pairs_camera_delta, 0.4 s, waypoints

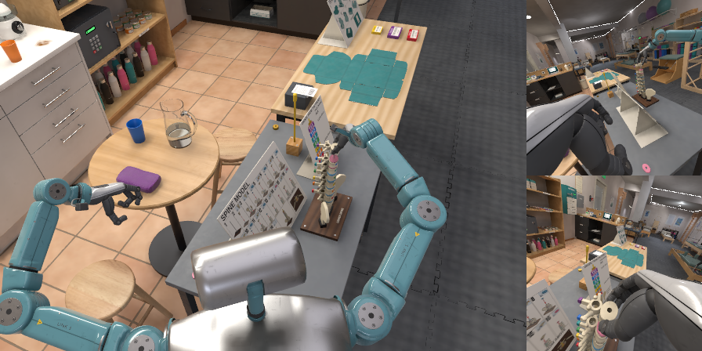R 247 -97 1358, -39 51 76, 39 -66 64, 31, tips 15 23 124, 24 70 126, 6 69 125. L -368 106 1137, 48 71 51, -45 70 -55, 26, tips 16 -18 107, 16 -75 108, 6 -44 74. Base. Camera 1988, -4 -70 -71

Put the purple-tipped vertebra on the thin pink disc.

R: position x=+1 y=+20 z=+21 rotation rx=+0.4 ry=-0.4 rz=-0.2 grip=-15 thumb thumb_x=+0 thumb_y=+6 thumb_z=-1 index index_x=+0 index_y=-3 index_z=-1 middle middle_x=+0 middle_y=-2 middle_z=-1 | L: position x=+0 y=-1 z=+0 grip=-1 thumb thumb_x=+0 thumb_y=+0 thumb_z=+0 index index_x=+0 index_y=+0 index_z=+0 middle middle_x=+0 middle_y=+0 middle_z=+0 | base forward=+0 left=+0 turn_left=+0.0
